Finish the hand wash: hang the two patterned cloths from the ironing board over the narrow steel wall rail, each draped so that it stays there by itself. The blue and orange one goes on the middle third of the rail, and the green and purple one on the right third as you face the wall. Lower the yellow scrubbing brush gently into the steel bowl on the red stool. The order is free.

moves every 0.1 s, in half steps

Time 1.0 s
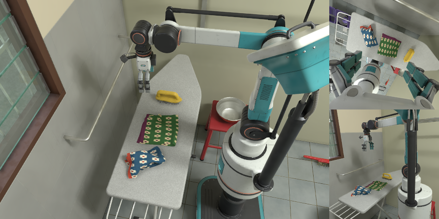C550 R473726476500600500508500600120e591658445

R503498500
R503504503500504500500
R502514504500510500495
R502526504500518500500
R502538507500524500496
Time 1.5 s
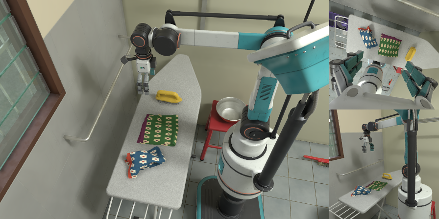C550 R473731477500600500518500598113e590658445

R500548508500530500500
R499554510500534500496
R499554510500536500500
R499554510500536500496
R501556511500536500500
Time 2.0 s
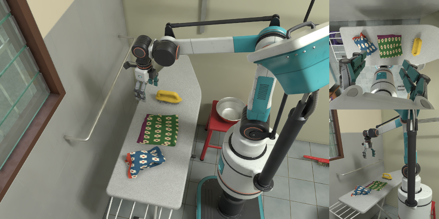C550 R472746479501600500550500587102e586659446

R501556511500536500497
R499556510501536501500
R499556510501536501496
R500554508499536501500
R499554510499536501496
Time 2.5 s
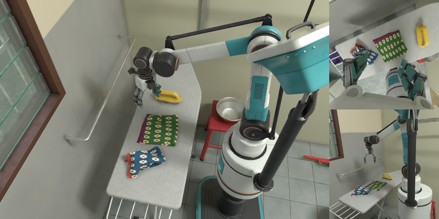C550 R472763482500600500577500564092e580659448

R501556511500536500500
R499556510500536500496
R499554510500534500500
R499554510500534500497
R500556508500536500500
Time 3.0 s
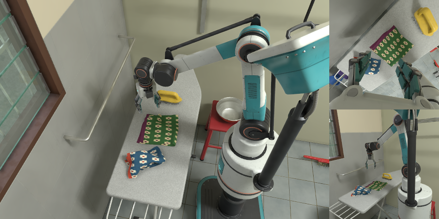C550 R471779485500600500594500535082e572661452

R500556508500536500496
R501554511500536500500
R501554511500536500496
R499556510500536500500
R498560509500536500500
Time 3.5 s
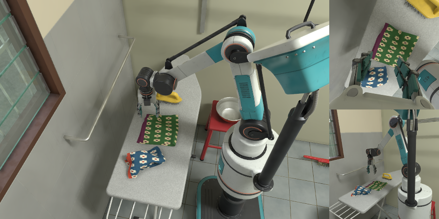C550 R470796488500600500600500500074e561664456

R499568507500532500500
R499580507500526500497
R500582506500520500500
R502576504500512500500
R501560501
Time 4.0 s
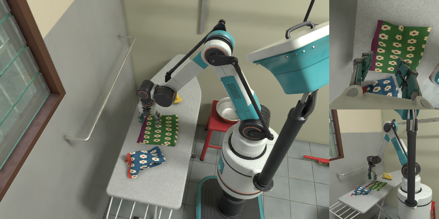C550 R470818489500600500598500481071e544672462

R503542500
R503522500500500500500
R503506500
hold
hold
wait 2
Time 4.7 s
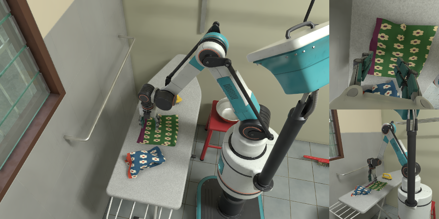C550 R470822489500600500598500481071e540676464

hold
R503494500
hold
hold
hold
R501508499
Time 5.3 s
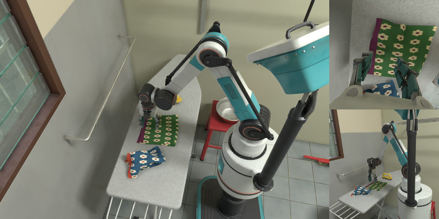C550 R470822489500600500598500481071e540675464

R501520499
R501528499
R503530500
R503524500
R503516500
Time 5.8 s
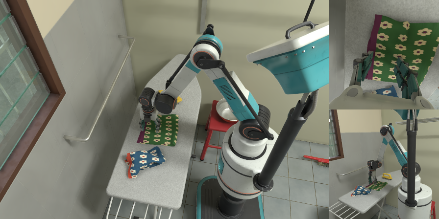C550 R470829489500600500598500481071e534680466

R503508500
hold
hold
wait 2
R501502499
R501508499
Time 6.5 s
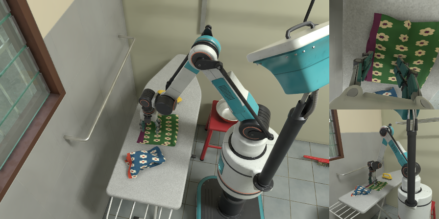C550 R470831489500600500598500481071e533681466

R500510500
R501508501
R503508500
R503498500
hold
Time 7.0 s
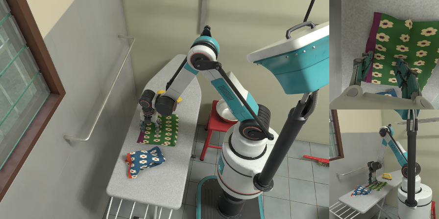C550 R470832489499600500598501481071e532682467

hold
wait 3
R503498500500500500490
R506498500500500500490
R506498500500500500490
R506500500500500500490
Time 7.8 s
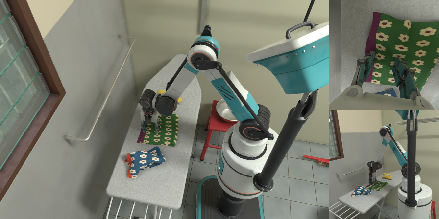C550 R471832489499600500598501481061e532681467

R504502498499500499490
R507502498500500497490
R506502500501500499490
R507504498500500500490
R507504498500500500490
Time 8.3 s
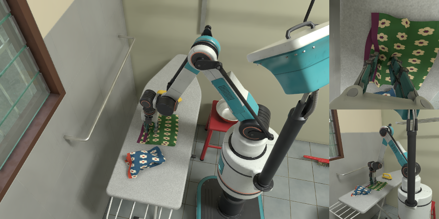C550 R471832489499600500598501481038e533681467

R506504500499500499490
R504504498499500499490
R504504498500500500490
R504502498500500500490
R503502500500500500490
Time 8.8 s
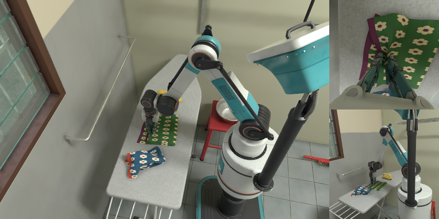C550 R472832489499600500598501481012e533681467

R503502500500500500494
R503502500500500500495
hold
hold
hold
R499484504
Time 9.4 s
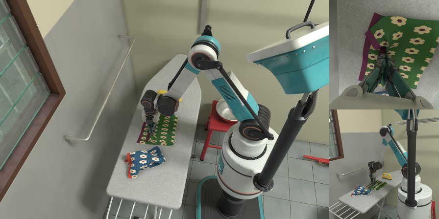C550 R472832489500600500598500481003e533681467

R496464510
R497444516
R494430519
R490420523500502500500
R486412531
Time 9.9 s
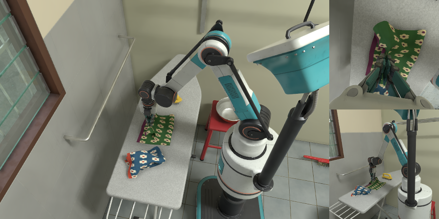C550 R470817493500600500598500480003e543674464

R485408535
R484406536
R482404535
R482402535
R482402538501502501500
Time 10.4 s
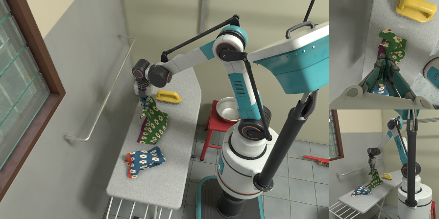C550 R465792503500600500598500480003e556667462

R482404538
R481406539502502504500
R482404541502500507500
R482404541502500510500
R481406542503502511500
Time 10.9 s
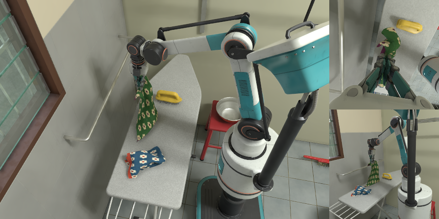C550 R460766514496600500598504479003e563664461

R483406543505500512500
R481406545505500515500
R481406545505502518500
R481406545505500518500
R483406546504500520500
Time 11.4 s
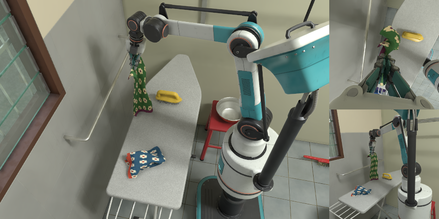C550 R454741527483598504596518478003e568663460

R481408548505500521500
R481408548507502522500
R481410545505502521500
R484418542505500518500
R485428535505500518500
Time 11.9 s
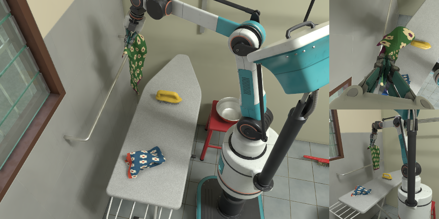C550 R449717539466594508591535479003e569663463

R489446525504500514500
R495464514503500508500
R497480506
R500492500
R501496499500500503500
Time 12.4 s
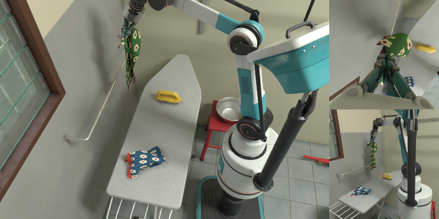C550 R447709544460591509589541479003e568663464

hold
hold
hold
R503498497
R504498496
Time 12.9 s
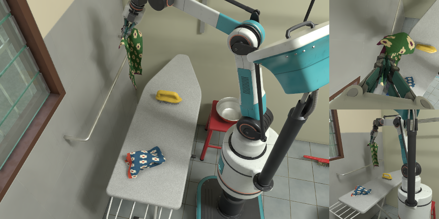C550 R447709544459591509588542479003e569663464

hold
hold
R503498497
hold
hold
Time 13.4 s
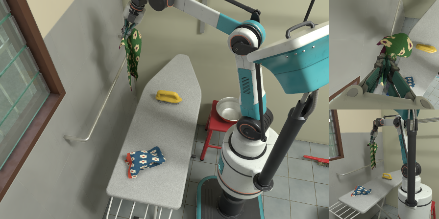C550 R447710543459591509588542479003e569663463

hold
hold
hold
hold
hold
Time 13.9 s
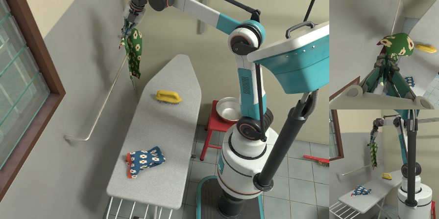C550 R447710543459591509588542479003e569663463

hold
hold
hold
R503496497
hold
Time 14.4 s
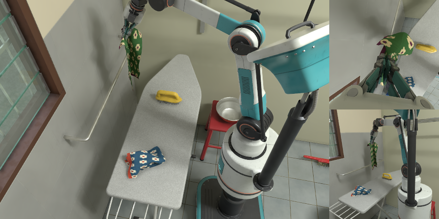C550 R447710543459591509588542479003e569663463

hold
hold
hold
hold
hold
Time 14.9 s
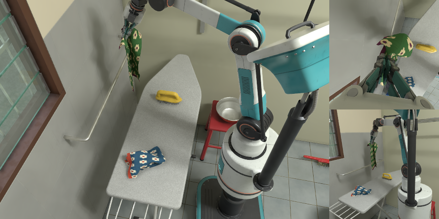C550 R447710543459591509588542479003e569663463

hold
hold
hold
hold
hold
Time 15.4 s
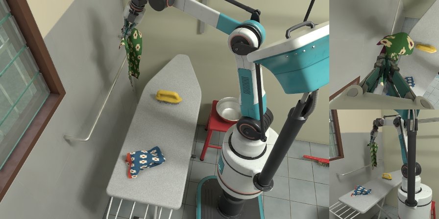C550 R447710543459591509588542479003e569663463

hold
hold
hold
hold
hold
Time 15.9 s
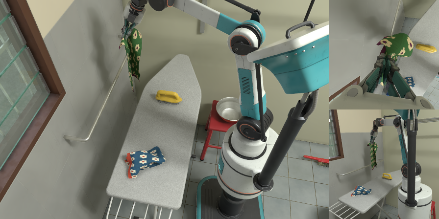C550 R447710543459591509588542479003e569663463

hold
hold
hold
hold
hold
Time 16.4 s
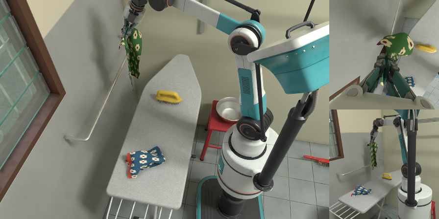C550 R447710543459591509588542479003e569663463

hold
hold
hold
hold
hold
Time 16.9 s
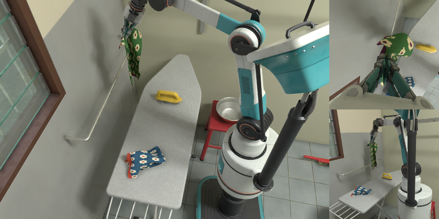C550 R447710543459591509588542479003e569663463

hold
R501494499
R492484506503500505500
R480470514505500512500
R467454525504500520500
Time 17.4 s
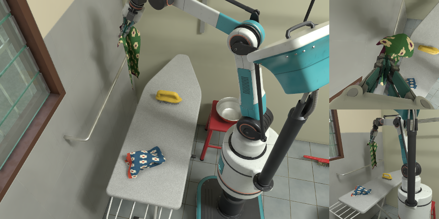C550 R445707545455589511587546480003e568663464

R454442534506500527500
R441438542507500528500
R434442543506500527500
R429458541505500521500
R427474540504500514500
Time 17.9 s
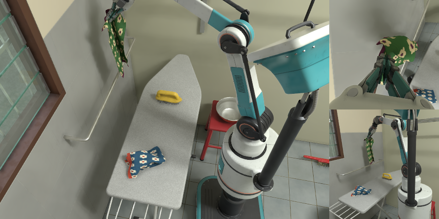C550 R428693556438577514575564483003e559668472

R427490534503500508500
R431502532
R445522534
R463542539
R485562538
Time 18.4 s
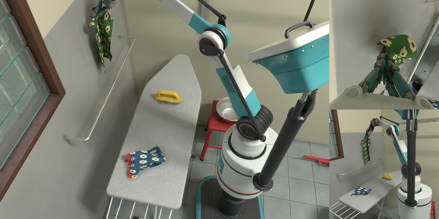C550 R411697567435575515573566484003e543681485

R503572532
R512574532
R513574536
R514576545
R514574550
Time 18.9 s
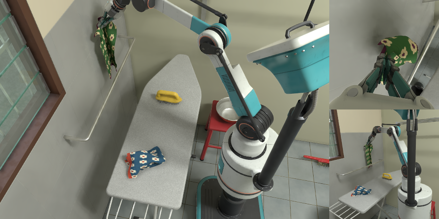C550 R412719578435574515572567484003e545681488

R516570554
R517568559
R519568560
R519568560
R517568559
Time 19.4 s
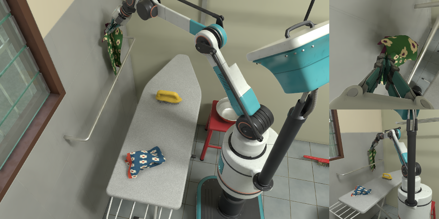C550 R416740595435574515572567484003e542689497

R516568560
R517570559
R522568557
R534566549500500497500
R549564538498500493500
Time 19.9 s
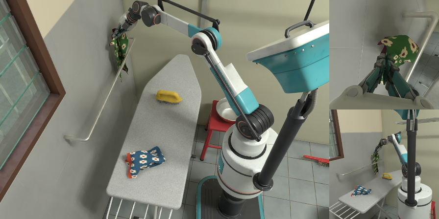C550 R422760612435575515573566484003e541700508

R562556521498500490500
R574548507499500489500
R580538491498500487500
R581534484496502486500
R574540483496502483500
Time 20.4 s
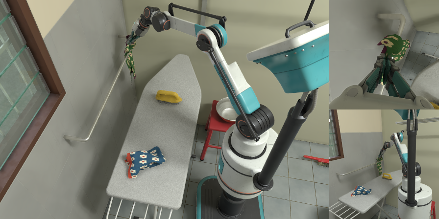C550 R442774613443581514579559482003e547695509

R563548484496500483500
R548558489496500483500
R535564491495500485500
R517568493496500486500
R505568497496500486500
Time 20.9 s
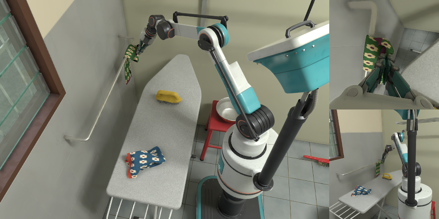C550 R453791611455588511586547480003e547697510

R497568497498500487500
R496568499498500487500
R494564500497500489500
R494560500498500490500
R496548499500500492500
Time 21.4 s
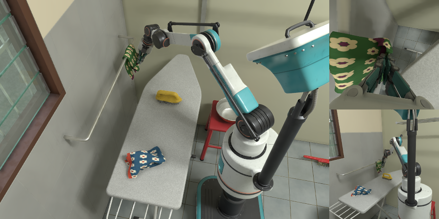C550 R451811611464593509591537479003e541708516

R497532497
R500514497500500497500
hold
hold
hold
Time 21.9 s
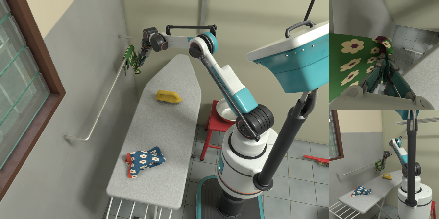C550 R451816611467594508592534479003e539712517

hold
hold
R500494500
hold
R501494499
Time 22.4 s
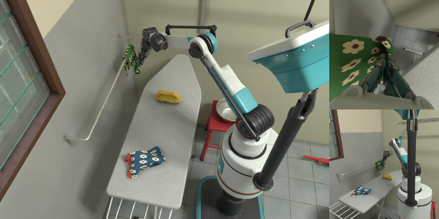C550 R450815611467594508592534479003e539712517

hold
hold
hold
hold
hold
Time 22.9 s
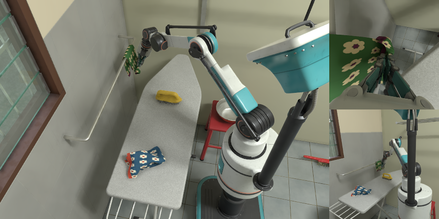C550 R450815611467594508592534479003e539712517

hold
hold
hold
hold
hold
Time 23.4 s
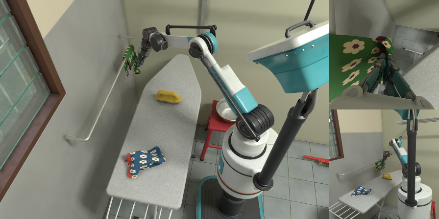C550 R450815611467594508592534479003e539712517

hold
hold
hold
hold
hold
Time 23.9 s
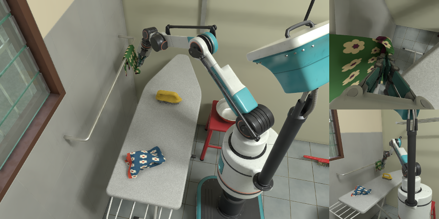C550 R450815611467594508592534479003e539712517

hold
hold
hold
hold
hold
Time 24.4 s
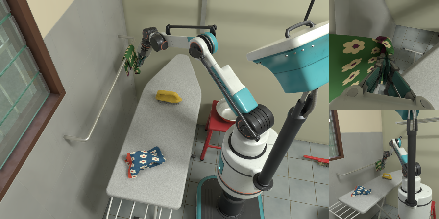C550 R450815611467594508592534479003e539712517

hold
hold
hold
hold
hold
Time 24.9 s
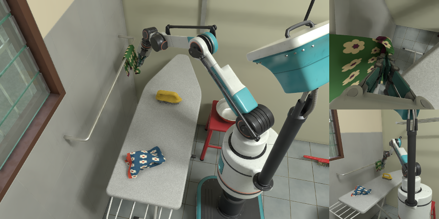C550 R450815611467594508592534479003e539712517

hold
R503480497
R504464498
R504454498
R504452498
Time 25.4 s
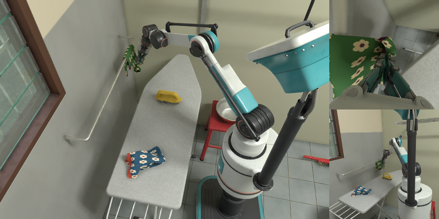C550 R451809611467594508592534479003e540709516

R503456497
R503466497
R503480497
hold
hold
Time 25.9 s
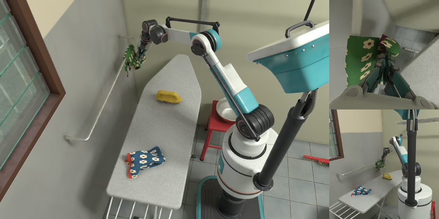C550 R451803611467594508592534479003e541706514

hold
hold
hold
hold
hold
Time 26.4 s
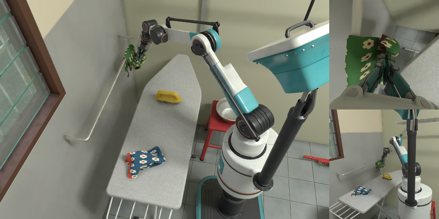C550 R451803611467594508592534479003e541706514

R501496499
hold
hold
hold
hold
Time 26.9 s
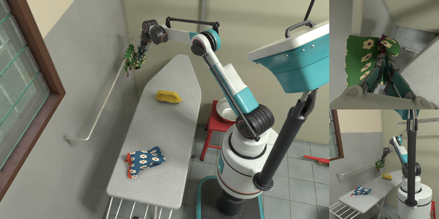C550 R451803611467594508592534479003e541706514

hold
hold
R503480497
R503462497
R501442499
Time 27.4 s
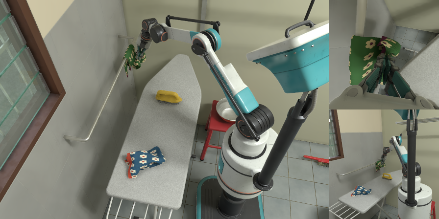C550 R451799611467594508592534479003e542705513

R500430500
R496426499500500503500
R490426499500498506500
R485428502500498506500
R480432504502500507500
